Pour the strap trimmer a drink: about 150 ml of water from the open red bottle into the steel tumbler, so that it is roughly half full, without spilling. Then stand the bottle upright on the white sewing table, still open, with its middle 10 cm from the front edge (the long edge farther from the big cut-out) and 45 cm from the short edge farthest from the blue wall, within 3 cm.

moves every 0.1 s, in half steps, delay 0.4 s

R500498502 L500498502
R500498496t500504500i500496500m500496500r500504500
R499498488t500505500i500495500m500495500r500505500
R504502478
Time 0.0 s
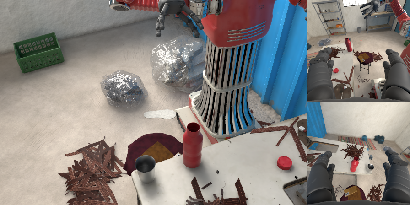C545 R515651484521537409408475469126t518426647i518574647m482574647r482426647e454671588 L644662502408531476478511597126t518574647i518426647m482426647r482574647e715710560

R513512465500498498500t500504500i500496500m500496500r500504500
R522528454500496496500t500503500i500496500m500496500r500504500
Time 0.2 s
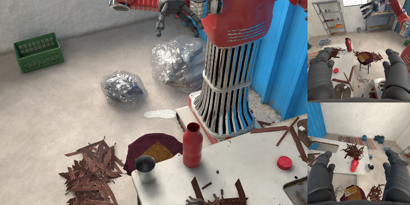C545 R515651483521537409408475469126t518427647i518573647m482573647r482427647e454671587 L645662502408531476479511597126t518574647i518426647m482426647r482574647e715710560

R527542445499494494500t500503500i500496500m500496500r500504500
R533558443497492492500t500503500
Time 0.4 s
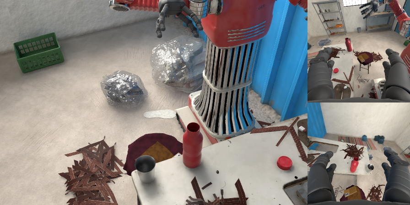C545 R516651481521537409408476468122t518431647i518569647m482569647r482431647e454670585 L645662502408531476478511597126t518574647i518426647m482426647r482574647e715710560

R537574443497490488500t500503501i500494501m500494501r500506501
R534584449499486486500t500512502i500480502m500480502r500520502
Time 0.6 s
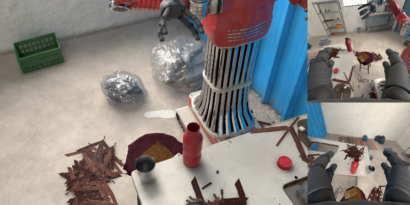C545 R518654476523537410408477467117t518433647i518567647m482567647r482433647e453670581 L645662502408531476478511597126t518574647i518426647m482426647r482574647e715710560

R524590456499484486500t500500499i500501500m500501500r500499500
R511596461499484486500t500505501i500493501m500493501r500507501
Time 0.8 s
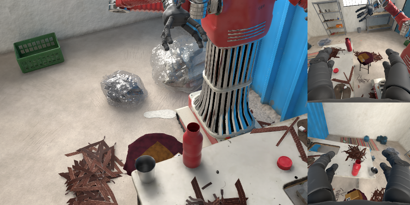C545 R522660469527535410409479464113t518435647i518564647m482564647r482436647e453670577 L645662502408531476478511597126t518574647i518426647m482426647r482574647e715710560

R499602468501484484500t500494498i500511498m500511498r500489498
R486602473503484486500
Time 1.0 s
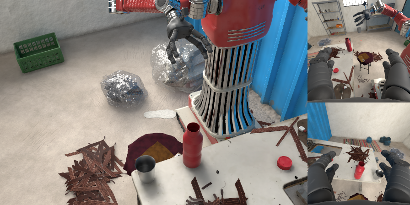C545 R527672462535533412410485459097t518441648i518554648m482554648r482446648e453670575 L645662502408531476478511597126t518574647i518426647m482426647r482574647e715710560

R474598480503486490500
R469588485503490494500
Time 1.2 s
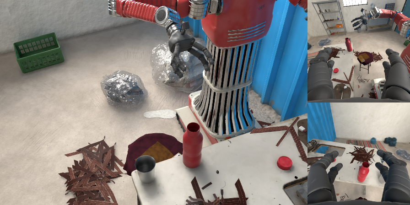C545 R528683458542531415412490453100t518440648i518557648m482557648r482443648e453671574 L645662502408531476478511597126t518574647i518426647m482426647r482574647e715710560

R471568489t500499500
R475554490502498500500
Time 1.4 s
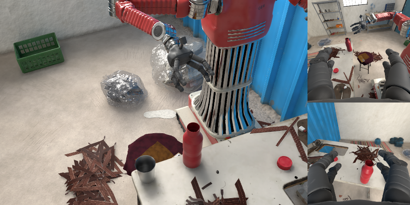C545 R527691456547530417414494449106t518438647i518560648m482560648r482440648e453670573 L645662502408531476478511597126t518574647i518426647m482426647r482574647e715710560

R475554490504498500500
R471570485506498499500
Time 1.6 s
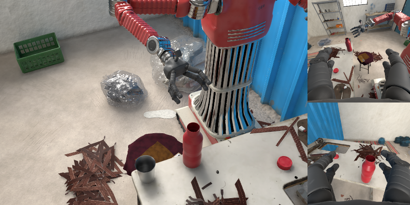C545 R523702454551529419416497446111t518436646i518563647m482563647r482437647e454668572 L645662502408531476478511597126t518574647i518426647m482426647r482574647e715710560

R470586479506496501500
R474590474504496502500
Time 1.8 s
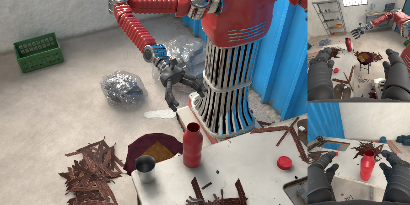C545 R521708453552530420417497445112t518436646i518564647m482564647r482436647e454666570 L645662502408531476478511597126t518574647i518426647m482426647r482574647e715710560

R480586474504498500500
R488570477
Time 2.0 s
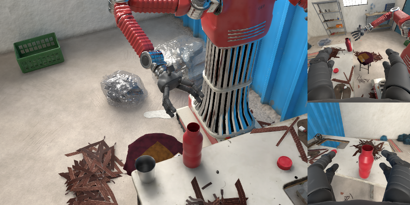C545 R518715451553531421417499444112t518436646i518564647m482564647r482436647e455663566 L645662502408531476478511597126t518574647i518426647m482426647r482574647e715710560

R494554480502500500500
R497534486
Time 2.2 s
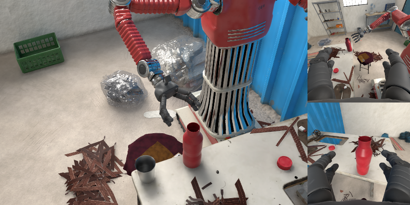C545 R515725449554533422418499443112t518436646i518564647m482564647r482436647e456665560 L645662502408531476478511597126t518574647i518426647m482426647r482574647e715710560

R499520492
R500508498
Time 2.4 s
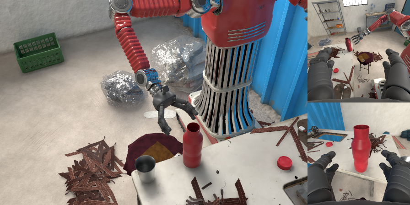C545 R514734446554533423418500442112t518436646i518564647m482564647r482436647e457669555 L645662502408531476478511597126t518574647i518426647m482426647r482574647e715710560

hold
hold
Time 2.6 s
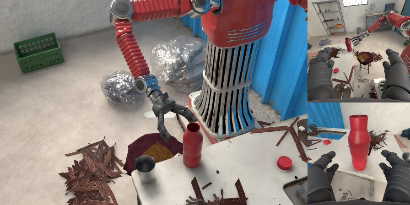C545 R514738444555534423418500442112t518436646i518564647m482564647r482436647e457672553 L645662502408531476478511597126t518574647i518426647m482426647r482574647e715710560

hold
hold
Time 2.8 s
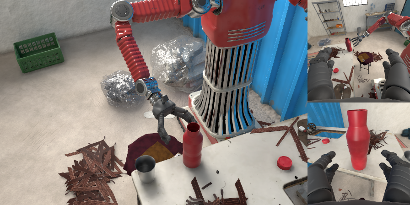C545 R514740444554534423418500442112t518436646i518564647m482564647r482436647e457673552 L645662502408531476478511597126t518574647i518426647m482426647r482574647e715710560

R498494500
R498494502
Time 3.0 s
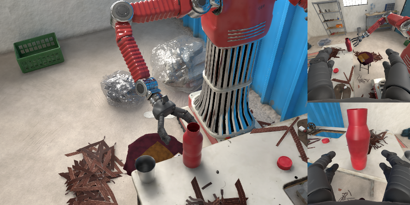C545 R514740444554534423418500442112t518436646i518564647m482564647r482436647e457673552 L645662502408531476478511597126t518574647i518426647m482426647r482574647e715710560

hold
R500496502
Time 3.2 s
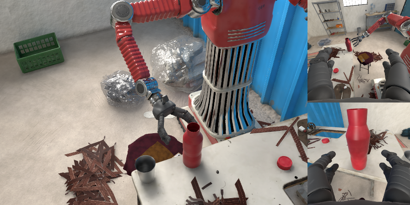C545 R514740444554534423418500442112t518436646i518564647m482564647r482436647e457673552 L645662502408531476478511597126t518574647i518426647m482426647r482574647e715710560

hold
hold
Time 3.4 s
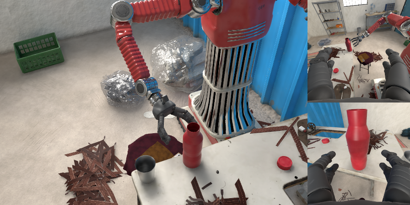C545 R513739444554534423418500442112t518436646i518564647m482564647r482436647e457673552 L645662502408531476478511597126t518574647i518426647m482426647r482574647e715710560

R504500496t500505500i500497500m500497500r500503500
R509504489t500506500i500495500m500495500r500505500
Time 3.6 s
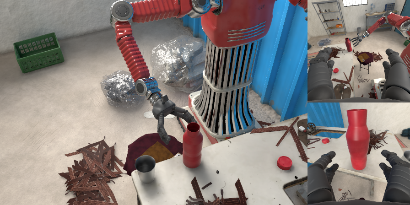C545 R513739444554534423418500442112t518436646i518564647m482564647r482436647e457673552 L645662502408531476479511597126t518574647i518426647m482426647r482574647e715710560

R516510478
R523514468t500503500i500495500m500495500r500505500
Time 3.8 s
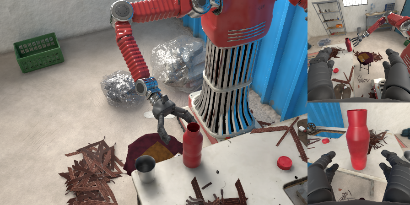C545 R513739444554534423418500442112t518436646i518564647m482564647r482436647e457673552 L645662502408531476479511597126t518574647i518426647m482426647r482574647e715710560

R530520457i500495500m500495500r500505500
R534522449t500502500i500495500m500495500r500505500
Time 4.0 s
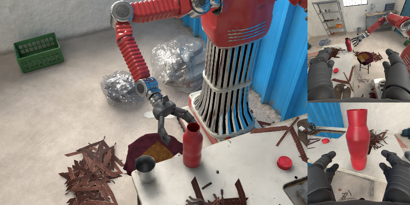C545 R515740442554534423418500442104t518440646i518560647m482560647r482440647e457674551 L645662502408531476478511597126t518574647i518426647m482426647r482574647e715710560

R532518453t500502500i500495500m500495500r500505500
R529514461t500503500i500495500m500495500r500505500
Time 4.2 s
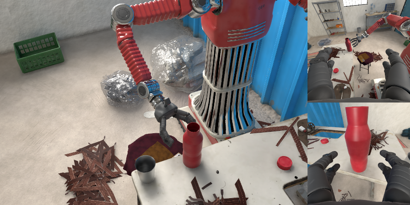C545 R518742438554534423418500442100t518442646i518558647m482558647r482442647e458677548 L645662502408531476478511597126t518574647i518426647m482426647r482574647e715710560

R518508474t500503500i500495500m500495500r500505500
R511504485t500504500i500495500m500495500r500505500
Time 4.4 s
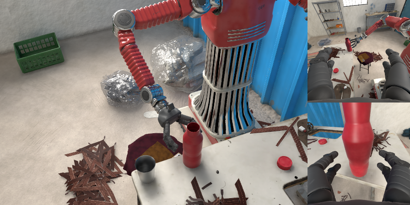C545 R522745432555534423418500442096t518443646i518555647m482555647r482445647e460682544 L645662502408531476478511597126t518574647i518426647m482426647r482574647e715710560

R503500492t500504500i500495500m500495500r500505500
R500498498t500504500i500495500m500495500r500505500
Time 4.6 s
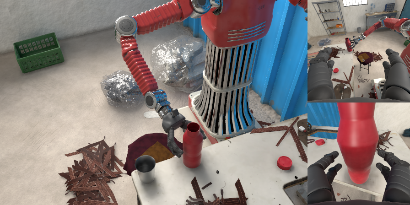C545 R524747429554534423418500442093t518444646i518553647m482553647r482447647e462687540 L645662502408531476478511597126t518574647i518426647m482426647r482574647e715710560

Rt500504500i500495500m500495500r500505500
Rt500504500i500495500m500495500r500505500
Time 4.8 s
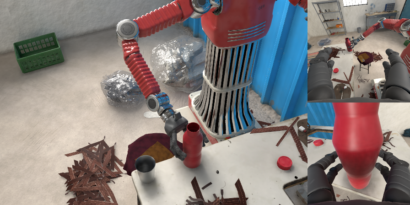C545 R525748427554534423418500442088t518446646i518550647m482550647r482450647e463688538 L645662502408531476478511597126t518574647i518426647m482426647r482574647e715710560

Rt500504500i500495500m500495500r500505500
Rt500504500i500495500m500495500r500505500
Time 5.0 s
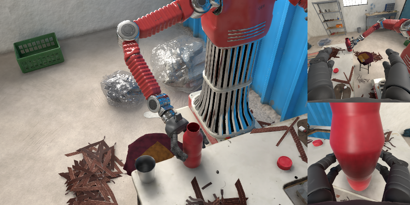C545 R525748427554534423418500442083t518449646i518547647m482547647r482453647e463689538 L645662502408531476478511597126t518574647i518426647m482426647r482574647e715710560

Rt500504500i500495500m500495500r500505500
Rt500504500i500495500m500495500r500505500
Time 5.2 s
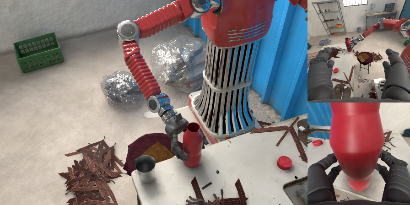C545 R525748427554534423418500442078t518451646i518545647m482545647r482455647e463689538 L645662502408531476478511597126t518574647i518426647m482426647r482574647e715710560

Rt500505500i500495500m500495500r500501500
Rt500505500i500495500m500499500r500499500
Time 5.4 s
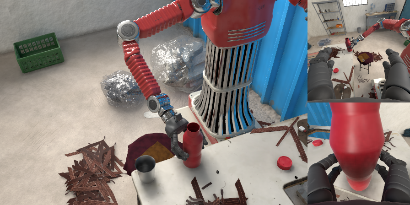C545 R525748427554534423418500442073t518453646i518542647m482542647r482458647e463689538 L645662502408531476478511597126t518574647i518426647m482426647r482574647e715710560

Rt500505500i500495500m500501500
Rt500505500i500495500m500501500
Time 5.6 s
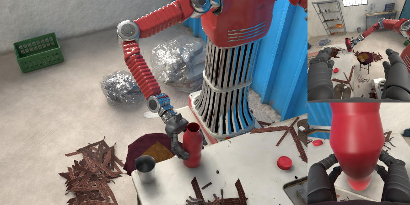C545 R525748427554534423418500442067t518456646i518539647m482540647r482460647e463689538 L645662502408531476478511597126t518574647i518426647m482426647r482574647e715710560

Rt500505500i500500499
Rt500505499i500492498m500491499r500508499
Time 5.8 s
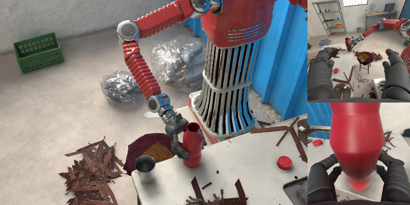C545 R525748427554534423418500442062t518459646i518537647m482539647r482459647e463689538 L645662502408531476479511597126t518574647i518426647m482426647r482574647e715710560

Rt500518496i500472492m500472493r500528494
Rt500530491i500455482m500455484r500545485
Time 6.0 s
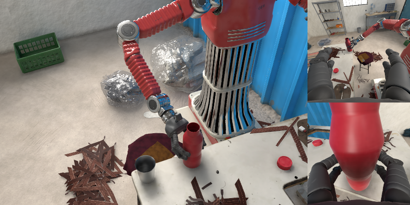C545 R525748427554534423418500442058t518461646i518535647m482540647r482458647e463689538 L645662502408531476479511597126t518574647i518426647m482426647r482574647e715710560

R500496502t500534489i500452478m500451480r500549481
R500490502
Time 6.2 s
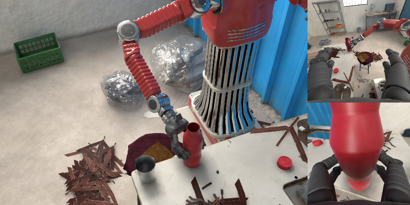C545 R525748427554534423418500442057t518463646i518536646m482539647r482459647e463689538 L645662502408531476479511597126t518574647i518426647m482426647r482574647e715710560

R498482502
R494468505t500530490m500451480
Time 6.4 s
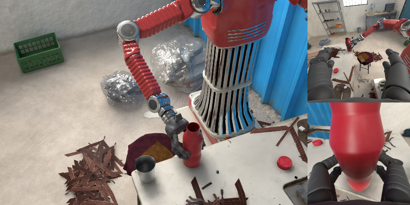C545 R525748427554534423418500442050t518466645i518532646m482537646r482462646e463689538 L645662502408531476478511597126t518574647i518426647m482426647r482574647e715710560

R491456509502502498500
R483450518505506492500
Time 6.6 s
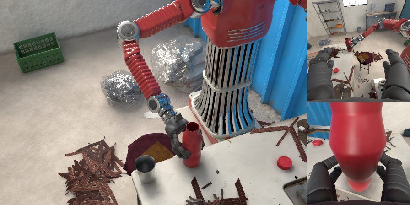C545 R525748427554534423418500442049t518467645i518532646m482537646r482463646e463688538 L645662502408531476478511597126t518574647i518426647m482426647r482574647e715710560

R476450522511510485500
R470452525514514479500
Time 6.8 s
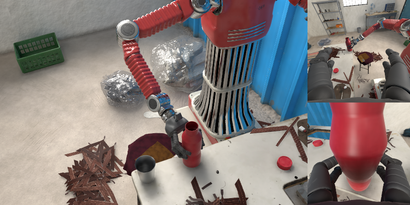C545 R525744427554534423418500443049t518467645i518532646m482537646r482463646e463687539 L645662502408531476479511597126t518574647i518426647m482426647r482574647e715710560

R470462525514514477500
R468466521514516475500
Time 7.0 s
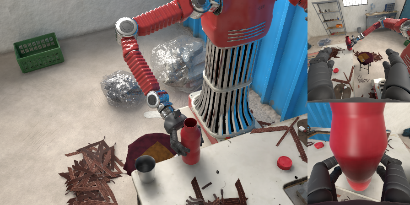C545 R523741429554534423417503444049t518467645i518532646m482537646r482463646e461684541 L645662502408531476479511597126t518574647i518426647m482426647r482574647e715710560

R465470517516518473500
R466474505514518473500
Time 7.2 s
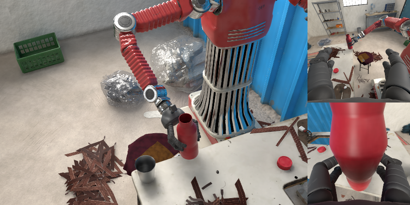C545 R520736431552534422415513449049t518467645i518532646m482537646r482463646e459680545 L645662502408531476479511597126t518574647i518426647m482426647r482574647e715710560

R467480491512516473500
R476488474512516473500
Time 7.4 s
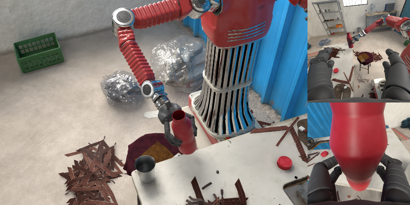C545 R517733433551534421414523455049t518467645i518532646m482537646r482463646e458677548 L645662502408531476479511597126t518574647i518426647m482426647r482574647e715710560

R485496463512516473500
R494498458510516475500
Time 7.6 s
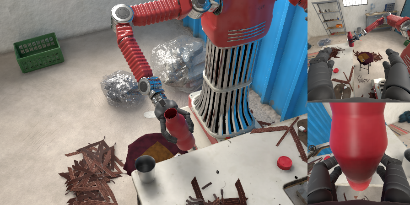C545 R513730434549533419414535462049t518467645i518532646m482537646r482463646e457675551 L645662502408531476479511597126t518574647i518426647m482426647r482574647e715710560

R496500456506514479500
R498498458505510486500
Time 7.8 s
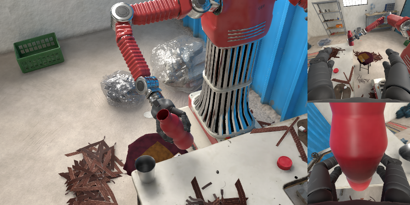C545 R510729431547531418416545469049t518467645i518532646m482537646r482463646e458675550 L645662502408531476479511597126t518574647i518426647m482426647r482574647e715710560

R498498460503506490500
R500498472501504494500
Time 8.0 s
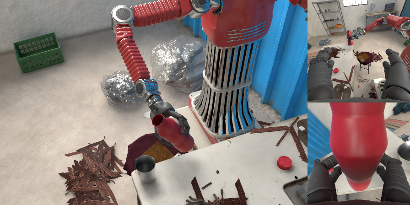C545 R509729426545530416419554476049t518467645i518532646m482537646r482464646e459678547 L645662502408531476478511597126t518574647i518426647m482426647r482574647e715710560

R499496484
R497494494
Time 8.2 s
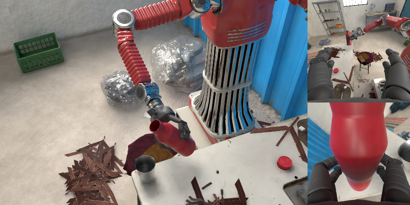C545 R509730421544529415422559480049t518467645i518532646m482537646r482464646e460681544 L645662502408531476478511597126t518574647i518426647m482426647r482574647e715710560

hold
hold
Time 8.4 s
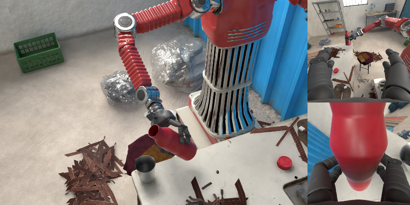C545 R509731418543528414423561482049t518467645i518532646m482537646r482464646e461683541 L645662502408531476478511597126t518574647i518426647m482426647r482574647e715710560

R500494502
hold
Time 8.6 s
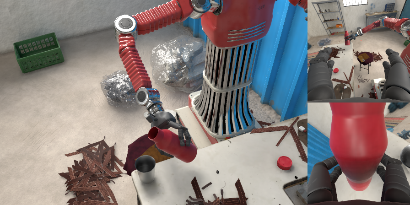C545 R509730417543528414423561482049t518467645i518532646m482537646r482464646e461684541 L645662502408531476478511597126t518574647i518426647m482426647r482574647e715710560

hold
hold
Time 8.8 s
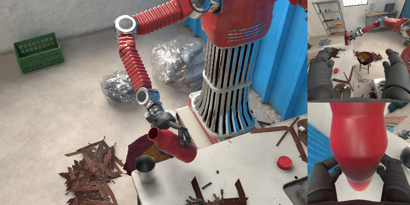C545 R509730417543528414423561482049t518467645i518532646m482537646r482464646e461684541 L645662502408531476478511597126t518574647i518426647m482426647r482574647e715710560

hold
hold
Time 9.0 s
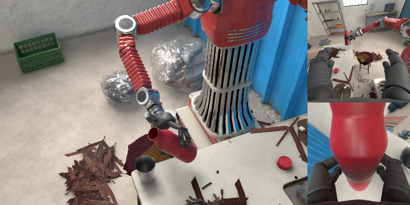C545 R509730416543528414423561482049t518467645i518532646m482537646r482464646e461684541 L645662502408531476478511597126t518574647i518426647m482426647r482574647e715710560

R500494504
hold
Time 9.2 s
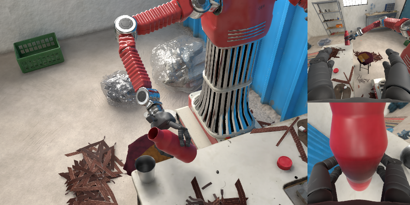C545 R509730416543528414423561482049t518467645i518532646m482537646r482464646e461684541 L645662502408531476478511597126t518574647i518426647m482426647r482574647e715710560

hold
R500496504
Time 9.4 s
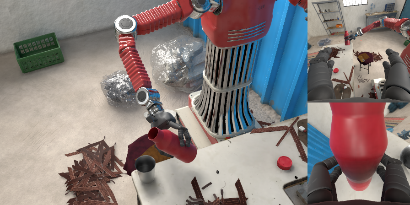C545 R509730416543528414423561482049t518467645i518532646m482537646r482464646e461684541 L645662502408531476478511597126t518574647i518426647m482426647r482574647e715710560

hold
R502496504502500498500
